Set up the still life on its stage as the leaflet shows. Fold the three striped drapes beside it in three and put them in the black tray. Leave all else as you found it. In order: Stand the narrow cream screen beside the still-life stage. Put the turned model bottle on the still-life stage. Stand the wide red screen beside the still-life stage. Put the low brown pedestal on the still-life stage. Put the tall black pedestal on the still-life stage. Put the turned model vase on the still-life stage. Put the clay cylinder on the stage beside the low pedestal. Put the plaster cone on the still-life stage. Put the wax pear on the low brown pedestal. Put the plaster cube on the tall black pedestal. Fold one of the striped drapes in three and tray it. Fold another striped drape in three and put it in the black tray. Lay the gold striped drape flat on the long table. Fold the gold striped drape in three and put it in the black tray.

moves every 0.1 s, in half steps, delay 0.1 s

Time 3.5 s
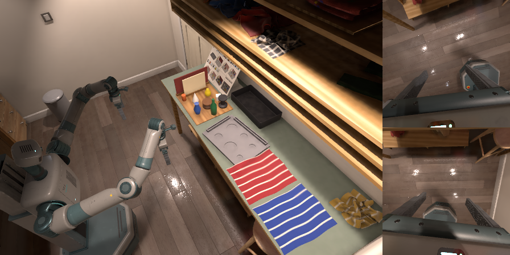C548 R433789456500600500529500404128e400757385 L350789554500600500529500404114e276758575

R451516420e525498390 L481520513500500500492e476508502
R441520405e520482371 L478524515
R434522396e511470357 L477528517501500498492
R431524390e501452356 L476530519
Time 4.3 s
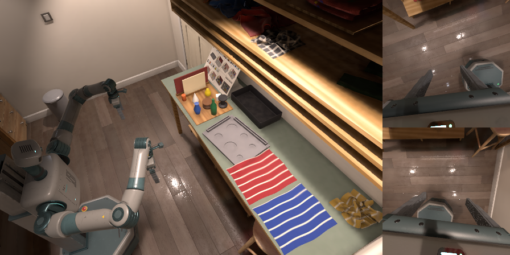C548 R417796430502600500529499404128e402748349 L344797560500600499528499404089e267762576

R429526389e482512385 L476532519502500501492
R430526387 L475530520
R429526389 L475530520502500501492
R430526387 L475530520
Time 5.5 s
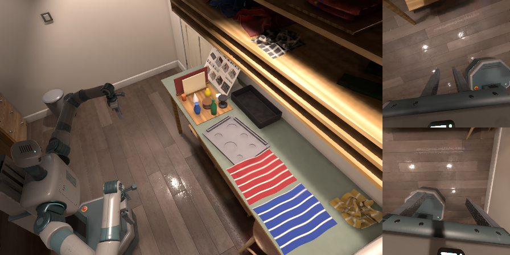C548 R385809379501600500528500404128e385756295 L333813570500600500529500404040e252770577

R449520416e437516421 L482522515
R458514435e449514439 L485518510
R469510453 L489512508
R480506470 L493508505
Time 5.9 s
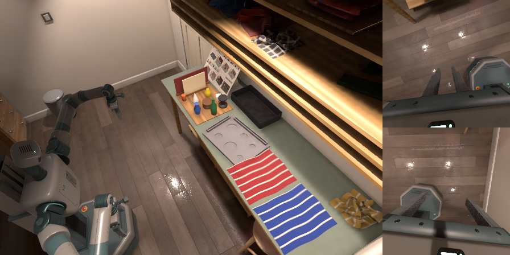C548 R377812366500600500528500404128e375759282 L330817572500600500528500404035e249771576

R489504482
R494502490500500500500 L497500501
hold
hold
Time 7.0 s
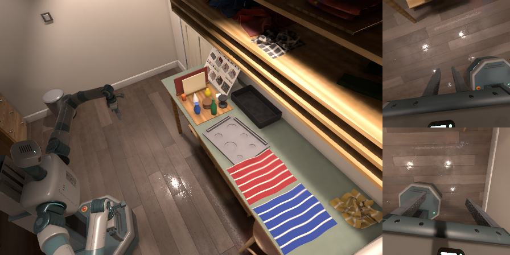C548 R374813362500600500528500404128e371760278 L330818573500600500528500404035e247772576

hold
R498498499
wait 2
R498498499
R498492499 L498492499
R498482499e500484500 L498482499e502482501
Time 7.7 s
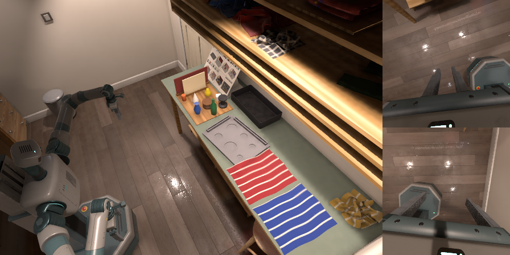C548 R374813362500600500528500404128e371760278 L329818573500600500528500404035e247772576

R498468499e500468500 L498468499e502468501
R499454497e500454500 L498452499e502454501
R497442496e500446500 L499440497e504446500
R499432497e502440501 L498430499e504442500
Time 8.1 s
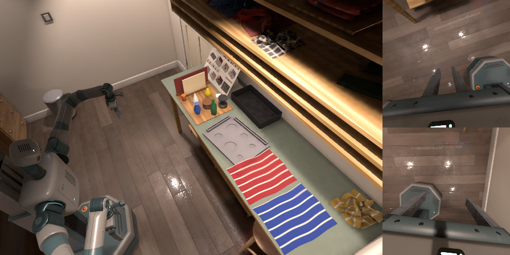C548 R374809362500600500529500404128e371756278 L329814573500600500528500404035e247768576

R498430499e502438501 L499430497e504438500
R498434499e502438501 L498434499e503438499
R498438499e502440501 L498438499e502438501
R498438499e502440501 L498436499e502438501
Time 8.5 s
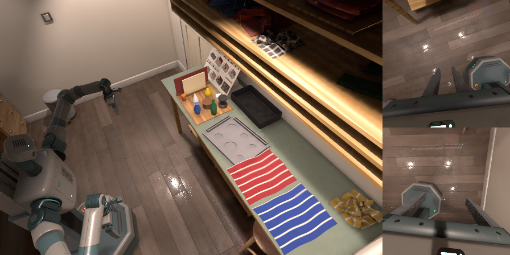C548 R374798362500600500528500404128e371747278 L329803573500600500528500404035e248759576

R498436499e502440501 L498434499e502438501
R498440499e502440501 L498438499e502440501
R499438497e500440500 L499436497e502438501
R499438497e500440500 L499438497e502438501
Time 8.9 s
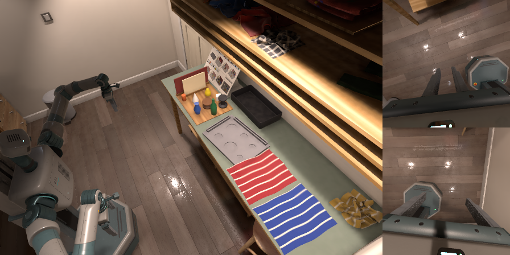C548 R374788362500600500528500404128e371735279 L329793573500600500528500404035e248747576

R499438497e500440500 L499438497e502438501
R498440499e502440501 L498440499e502440501
R498440499e502440501 L498438499e502440501
R498438499e502438501 L498436499e502438501
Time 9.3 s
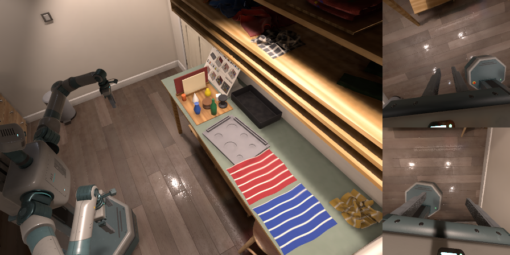C548 R374779362500600500528500404128e371728278 L330784573500600500528500404035e248740576

R498436499e502438501 L498434499e502436501
R498436499e502438501 L498434499e502436501
R498440499e502440501 L499440497e502438501
R499450497e500444500 L499448497e500440500
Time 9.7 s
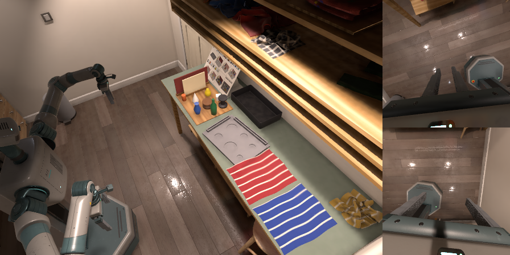C548 R374769362500600500528500404128e371716278 L329773573500600500528500404035e248727576

R499462497e500458500 L499462497e500454500
Re500474500 L498476499e500472500
hold
hold
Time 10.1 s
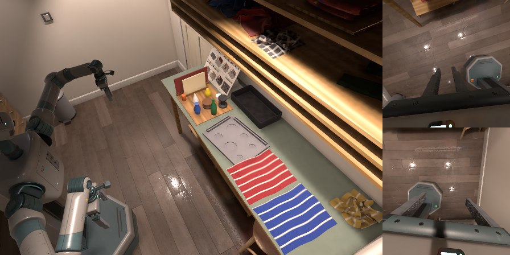C548 R374763362500600500529500404128e371711278 L329768573500600500528500404035e247722576

hold
hold
B501500500
B504499501
B510499502
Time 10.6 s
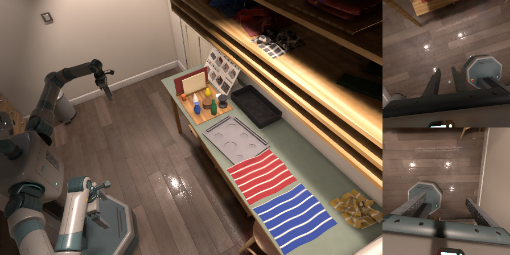C548 R374763362500600500528500404128e371710278 L330768573500600500528500404035e247722576

B517498503
B523497503
B528496504
B534496505
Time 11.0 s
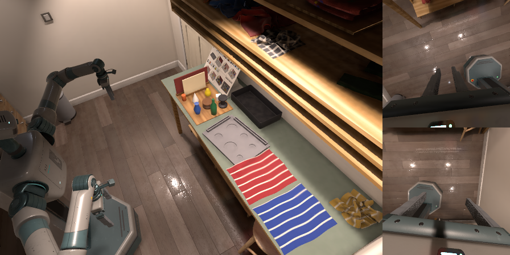C548 R380763364500600500529500404128e378710280 L334768575500600500529500404035e252722577

B539496506
B544495507
B548494508
B553494509
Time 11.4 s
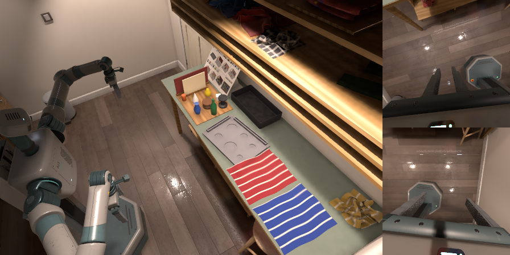C548 R396763368500600500531500405128e395710285 L347768578500600500531500405035e265722579

B556493509
B560493509
B563492510
B566493511
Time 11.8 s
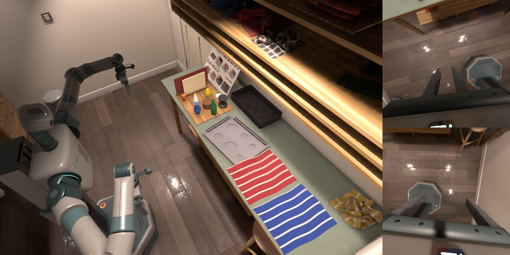C548 R423763377500600500533500406128e428710294 L367768585500600500533500406035e288722585

B568492511
B569492511
B570492511
B571492511
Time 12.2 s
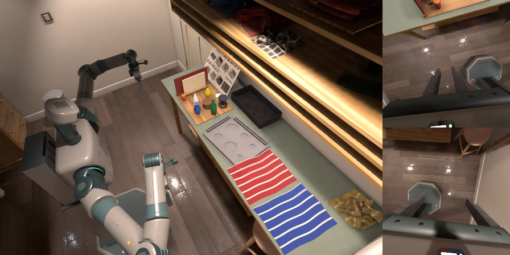C548 R448763385500600500536500407128e452710302 L387768592500600500536500407035e305722589

B571492511
B571492511
B569492511
B568492511
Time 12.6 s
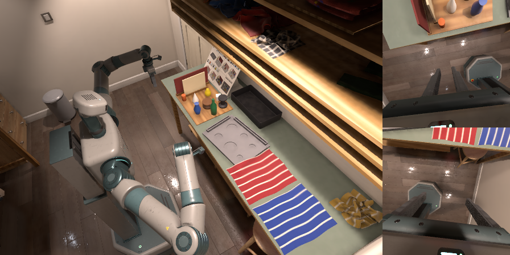C548 R477763396500600500539500408128e483710313 L409768601500600500539500408035e327722595

B566492511
B564493510
B560493510
B556493509
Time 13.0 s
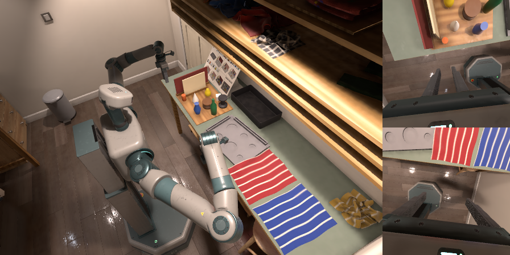C548 R504763408500600500542500409128e513710324 L430768610500600500542500409035e348722602

B553493508
B549494507
B544495507
B539496507
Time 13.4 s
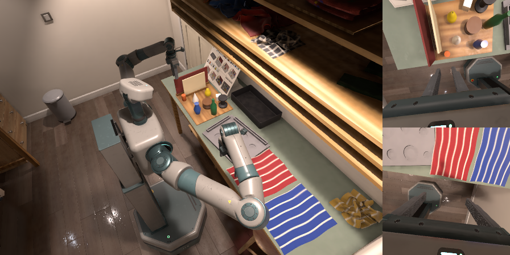C548 R526763417500600500544500410128e537710334 L447768618500600500544500410035e365722608

B534496506
B528496505
B522497503
B517498502
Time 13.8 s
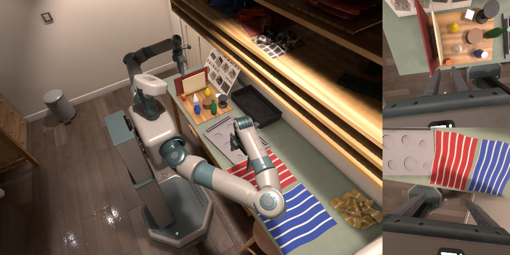C548 R540763424500600500545500411128e552710341 L458768624500600500545500411035e376722612

B511499502
hold
hold
hold
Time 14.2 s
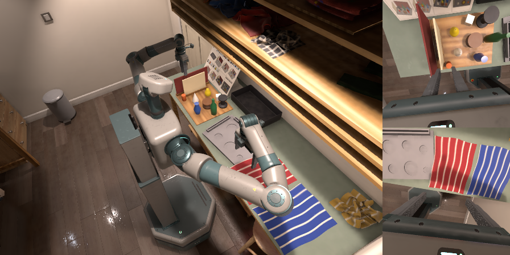C548 R545763427500600500546500411128e558710344 L462768626500600500546500411035e380722613

hold
hold
hold
hold
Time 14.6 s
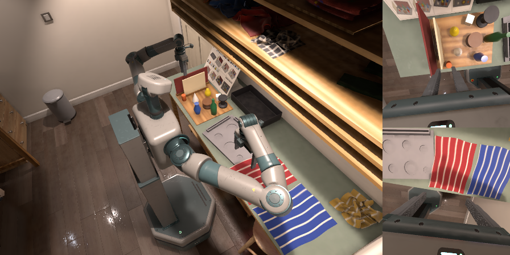C548 R545763426500600500546500411128e557710344 L461768625500600500546500411035e380722613

hold
L502500501
L506504506
L514512512
